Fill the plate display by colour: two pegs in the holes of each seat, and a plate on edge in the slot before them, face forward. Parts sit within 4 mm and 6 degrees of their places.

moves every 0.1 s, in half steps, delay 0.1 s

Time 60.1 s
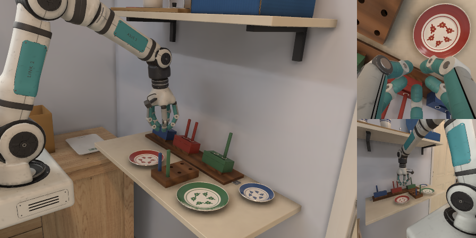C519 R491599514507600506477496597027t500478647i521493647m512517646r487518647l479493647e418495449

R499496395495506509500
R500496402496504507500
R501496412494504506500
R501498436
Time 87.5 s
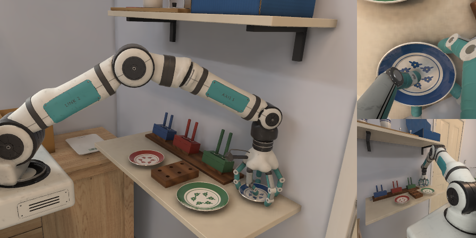C519 R569631463500600500580500561064t500497644i556482647m534547647r466547647l445482647e474533446

Rt500498502m496494500r504494500
Rt500496502
R498496499
R498486499
R496470500
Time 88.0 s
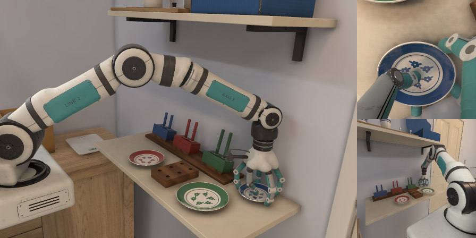C519 R569631463500600500580500561062t500497644i556482647m534546647r466546647l444482647e474533446

R486444503502500497500
R475428511506500494500
R448430520509500489500
R423444531512500484500
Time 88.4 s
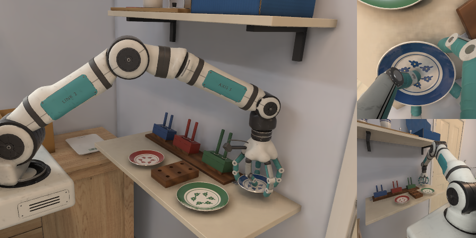C519 R567621464503600502579497561062t500496644i556481647m534546647r466546647l444481647e470526445

R410458549517500480500
R409468563519500476500
R416476571519500476500
R420480576519500476500
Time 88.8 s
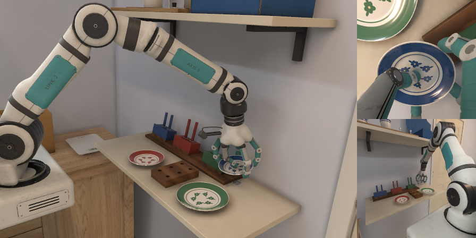C519 R550612474517598513578478559062t500496644i556481647m534546647r466546647l444481647e449507444

R426484582521500476500
R429486584523500477500
R431488585523498477500
R433488586521500476500
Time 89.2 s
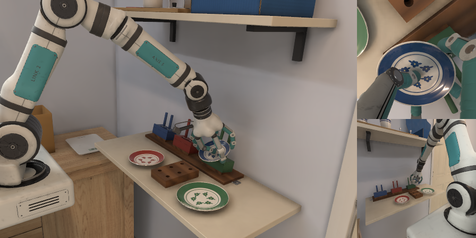C519 R535608492535590526572456554062t500496644i556481647m534546647r466546647l444481647e432499444

R432488587518500473500
R434488588516500472500
R434488588518500473500
R434488588520500475500
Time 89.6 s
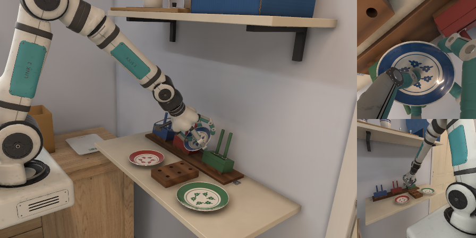C519 R521606511551577538561436547062t500496644i556481647m534546647r466546647l444481647e421495445

R433486590523500477500
R433486593525498478500
R433488593523496477500
R434488591523496477500
